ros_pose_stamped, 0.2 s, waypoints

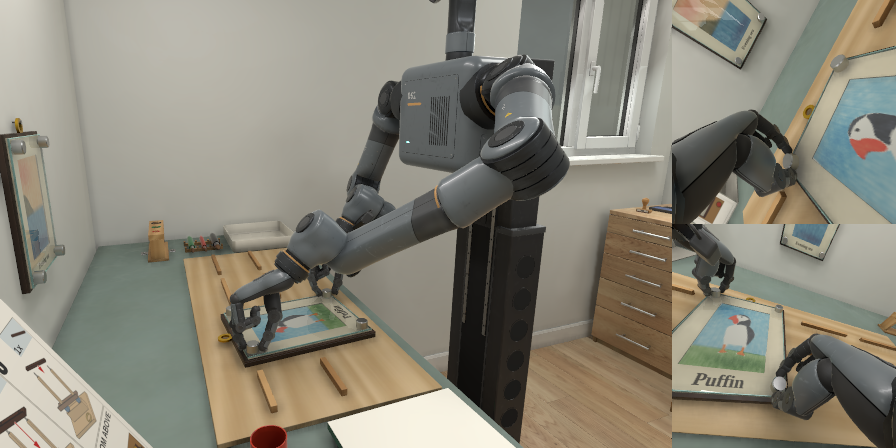R 383 1 42, 3 29 -96, 95 -32 -7, 10, tips 16 28 123, 25 65 125, 6 45 63, -13 42 56. L 596 186 44, 17 25 -96, -94 34 -7, 10, tips 16 -27 123, 25 -64 125, 6 -45 63, -13 -42 57. Base. Camera 734 886 425, -38 -90 -23, -92 39 0
right_pose: {position: {x: 0.3826, y: 0.0012, z: 0.0418}, orientation: {x: -0.806, y: -0.573, z: -0.096, w: 0.111}}
right_gripper: {position: 0.0100}
right_thumb: {thumb_x: 0.0165, thumb_y: 0.0284, thumb_z: 0.1232}
right_index: {index_x: 0.0251, index_y: 0.0647, index_z: 0.1248}
right_middle: {middle_x: 0.0056, middle_y: 0.0452, middle_z: 0.0632}
right_ring: {ring_x: -0.0135, ring_y: 0.0418, ring_z: 0.0563}
left_pose: {position: {x: 0.5962, y: 0.1864, z: 0.0442}, orientation: {x: -0.571, y: 0.807, z: 0.053, w: 0.140}}
left_gripper: {position: 0.0105}
left_thumb: {thumb_x: 0.0164, thumb_y: -0.0274, thumb_z: 0.1232}
left_index: {index_x: 0.0250, index_y: -0.0636, index_z: 0.1248}
left_middle: {middle_x: 0.0056, middle_y: -0.0451, middle_z: 0.0632}
left_ring: {ring_x: -0.0135, ring_y: -0.0418, ring_z: 0.0566}
base: {forward: 0.0000, left: 0.0000, turn_left: 0.000}

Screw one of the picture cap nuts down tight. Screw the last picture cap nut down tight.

right_pose: {position: {x: 0.3853, y: 0.0040, z: 0.0450}, orientation: {x: -0.532, y: -0.846, z: 0.007, w: -0.041}}
right_gripper: {position: 0.0163}
right_thumb: {thumb_x: 0.0164, thumb_y: 0.0236, thumb_z: 0.1233}
right_index: {index_x: 0.0261, index_y: 0.0678, index_z: 0.1247}
right_middle: {middle_x: 0.0056, middle_y: 0.0452, middle_z: 0.0631}
right_ring: {ring_x: -0.0134, ring_y: 0.0421, ring_z: 0.0562}
left_pose: {position: {x: 0.5948, y: 0.1873, z: 0.0439}, orientation: {x: -0.843, y: 0.536, z: -0.027, w: -0.025}}
left_gripper: {position: 0.0166}
left_thumb: {thumb_x: 0.0174, thumb_y: -0.0229, thumb_z: 0.1232}
left_index: {index_x: 0.0250, index_y: -0.0670, index_z: 0.1248}
left_middle: {middle_x: 0.0056, middle_y: -0.0452, middle_z: 0.0638}
left_ring: {ring_x: -0.0135, ring_y: -0.0412, ring_z: 0.0565}
base: {forward: 0.0006, left: 0.0000, turn_left: 0.000}
